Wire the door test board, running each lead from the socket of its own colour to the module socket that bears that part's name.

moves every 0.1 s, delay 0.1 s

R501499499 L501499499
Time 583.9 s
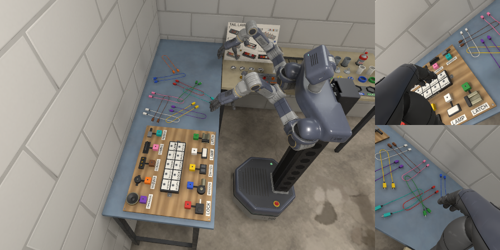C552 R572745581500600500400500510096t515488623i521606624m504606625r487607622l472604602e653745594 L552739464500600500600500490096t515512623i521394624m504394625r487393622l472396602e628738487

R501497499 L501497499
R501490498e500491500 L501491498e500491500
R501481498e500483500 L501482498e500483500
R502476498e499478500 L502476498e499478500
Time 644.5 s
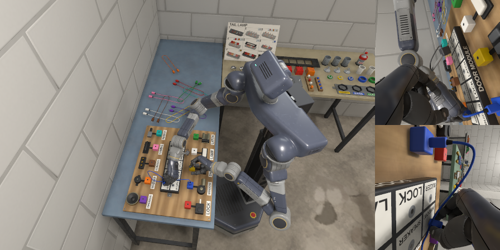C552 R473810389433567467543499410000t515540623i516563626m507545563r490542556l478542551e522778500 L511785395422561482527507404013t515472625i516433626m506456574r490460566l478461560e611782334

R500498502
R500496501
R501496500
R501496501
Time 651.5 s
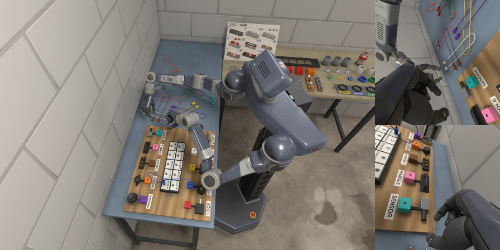C552 R446795502518598488451498413013t515527624i515567625m506543574r491540566l479539560e524753531 L477770458438578496504498400013t515472625i516433626m506456574r490460566l478461560e536764372

R493502518500504497500 L500498499501500500500
R498500508501502499500
hold
hold
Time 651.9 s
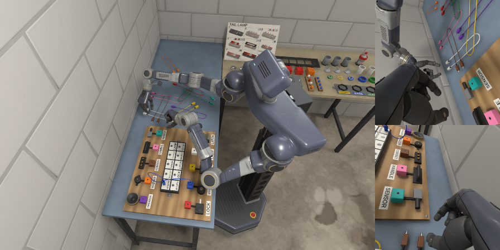C552 R442795509522597486447500415013t515527624i515567625m506543574r491540566l479539560e518748528 L477770459438579497505500400013t515472625i516433626m506456574r490460566l478461560e535763373

R502500499500500500500
hold
R502499499
hold
hold
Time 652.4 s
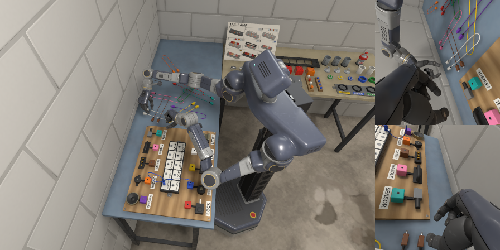C552 R442796509522597486447500415013t515527624i515567625m506543574r491540566l479539560e518748528 L477770459438579497505500400013t515472625i516433626m506456574r490460566l478461560e535763372

R503498498 L502499498
L502499497
hold
hold
hold
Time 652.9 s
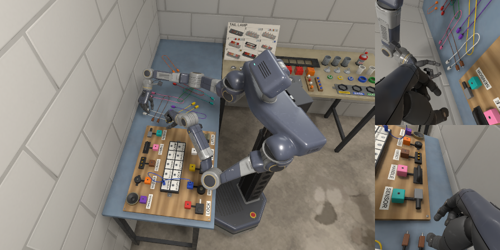C552 R443795509522597486447500415013t515527624i515567625m506543574r491540566l479539560e519748529 L477770458438579497505500400013t515472625i516433626m506456574r490460566l478461560e535764372

B500499499
B500494496
B499486490
B498477484
B498469479
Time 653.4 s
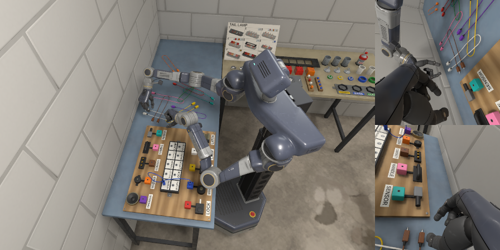C552 R443795511521597486446500416013t515527624i515567625m506543574r491540566l479539560e519748533 L477769460438579498504500400013t515472625i516433626m506456574r490460566l478461560e534763376

B498463474
B497457469
B496452466
B495448464
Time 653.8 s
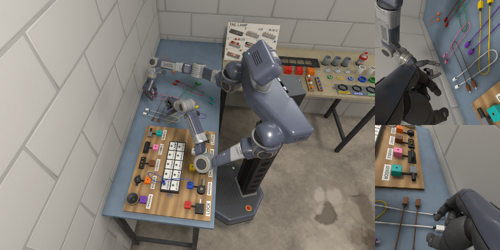C552 R447796542520597484439500421013t515527624i515567625m506543574r491540566l479539560e524748554 L476770488438579503496500400013t515472625i516433626m506456574r490460566l478461560e526763397

B495446461
B495444460
B495444460
B495445461
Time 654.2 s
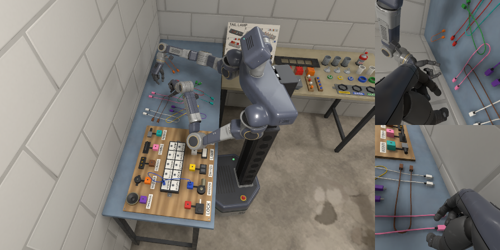C552 R456795583518597482430500429013t515527624i515567625m506543574r491540566l479539560e534748587 L479770527439579510484500401013t515472625i516433626m506456574r490460566l478461560e518763430

B495447462
B496450464
B496455468
B497460472
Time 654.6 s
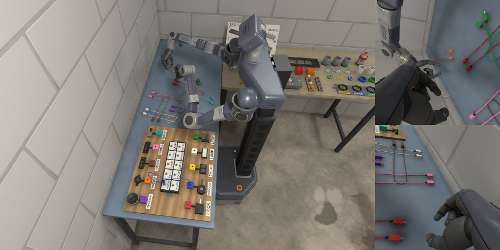C552 R470796623516597480422500437013t515527624i515567625m506543574r491540566l479539560e549748617 L486770564441579517472500404013t515472625i516433626m506456574r490460566l478461560e514764463

B497466476
B498474481
B499482487
B500490492
